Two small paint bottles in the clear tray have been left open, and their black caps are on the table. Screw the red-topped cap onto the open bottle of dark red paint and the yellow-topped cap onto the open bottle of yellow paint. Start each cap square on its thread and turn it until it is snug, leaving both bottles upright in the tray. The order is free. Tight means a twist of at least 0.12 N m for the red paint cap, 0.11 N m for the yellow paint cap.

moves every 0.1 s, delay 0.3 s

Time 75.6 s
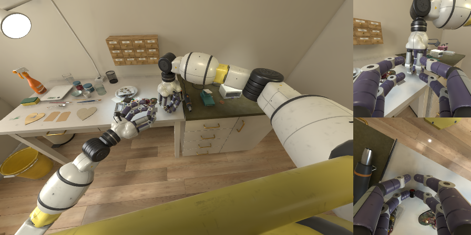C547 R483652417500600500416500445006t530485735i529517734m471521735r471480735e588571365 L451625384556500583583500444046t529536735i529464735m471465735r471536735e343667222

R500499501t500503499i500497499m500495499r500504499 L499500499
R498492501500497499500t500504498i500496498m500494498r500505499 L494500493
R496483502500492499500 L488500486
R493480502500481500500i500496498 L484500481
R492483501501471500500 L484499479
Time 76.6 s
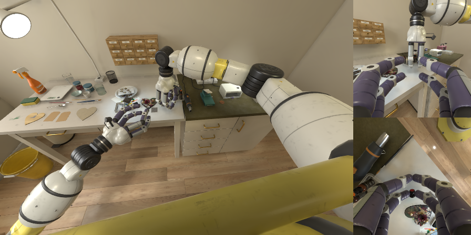C547 R479643418500600502445502416000t530491734i529513735m471520734r471480735e585565365 L443625374556500583583500444046t529536735i529464735m471465735r471536735e335663211

R496495494516467490500e509481499
R497497494517468488500i500497499
R498498495516471487500
R499501497516473485500
R501502498516475484500
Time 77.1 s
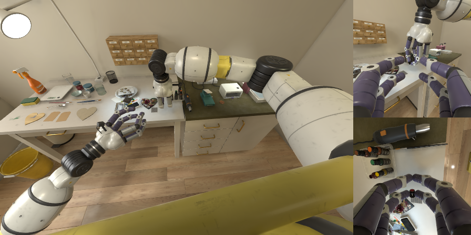C547 R476638417503595531511531405000t530490734i529512734m471520734r471480735e589557365 L438625369556500583583500444046t529536735i529464735m471465735r471536735e330659204

R501503498516476482500
R502504499515478481500
R502504502515481480500
R502505503516483479500
R502505503516484479500t500502499e474484497
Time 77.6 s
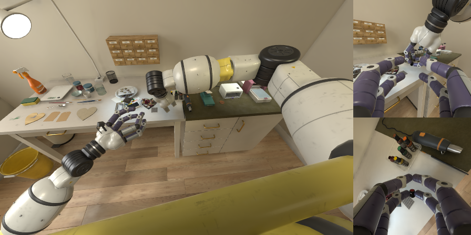C547 R476638417504578562565545439000t530490734i529513735m471520734r471480735e588549364 L438625369556500583583500444046t529536735i529464735m471465735r471536735e330659205

R503506504516485478500e473487497
R503504505516488478500e471491497
R503506505515490479500e467495496
R502506506515494482500
R501506507515497487500
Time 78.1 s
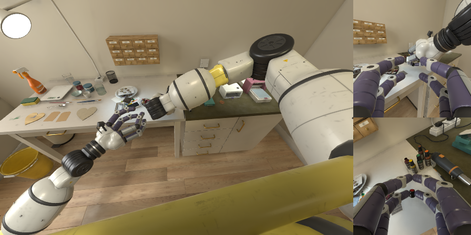C547 R477639420505554584594525478000t530490734i529513735m471520734r471480735e577542363 L438625369556500583583500444046t529536735i529464735m471465735r471536735e330659205

R500508506511499492500
R499510504507500497500
R499509502504501500500
R500510500
R500507500
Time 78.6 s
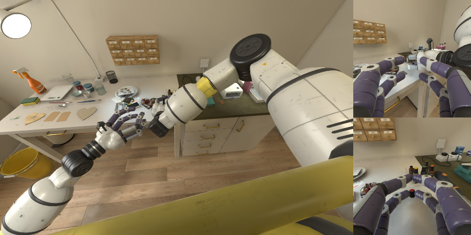C547 R478642423506527596600500494000t530490734i529513735m471520734r471480735e562543361 L438625369556500583583500444046t529536735i529464735m471465735r471536735e330659204

R500505500t500501499i500498499m500496499
Rt500495499i500503499m500499499r500501499
Rt500485500i500513500m500506500r500494500
Rt500483500i500519501m500510500r500490500
Rt500484501i500516501m500510501r500490500
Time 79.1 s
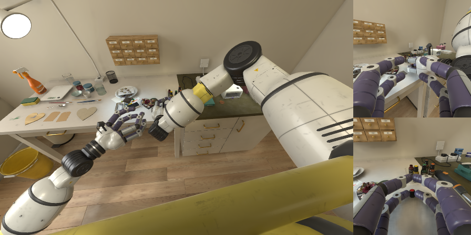C547 R478645424507523597600501493000t530490734i529513735m471520734r471480735e558548361 L438625369556500583583500444046t529536735i529464735m471465735r471536735e330659205

Ri500508500r500494500
Rt500497500m500502500
hold
hold
Ri500499500
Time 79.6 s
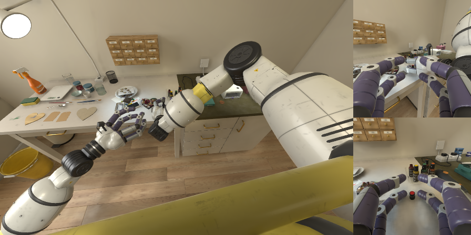C547 R478646424507524597600501493037t530469735i529531735m471530735r471470735e558548361 L438625369556500583583500444046t529536735i529464735m471465735r471536735e330659204

hold
hold
R500495499496500500500t500501499i500498499m500498499r500503499
R500489498493500500500t500505499i500493498m500492498r500508498
R500486497488500501500t500501500i500497499m500497499r500503499
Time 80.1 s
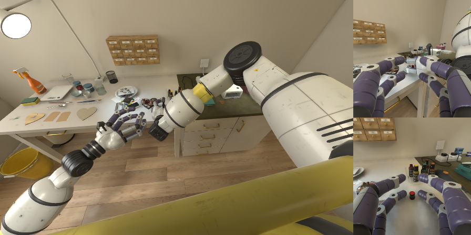C547 R478646424507524597600501493036t530469734i529531734m471530735r471469735e558548361 L438625369556500583583500444046t529536735i529464735m471465735r471536735e330659204

R501488497483499502500t500505499i500492498m500492498r500507498
R501490497481499503500t500499501i500503501m500504501r500496501
R501490498481499504500i500504502e532478499
R499491498481499505500i500505502r500495502e533483499
R499491498481500505500m500502501e532487499
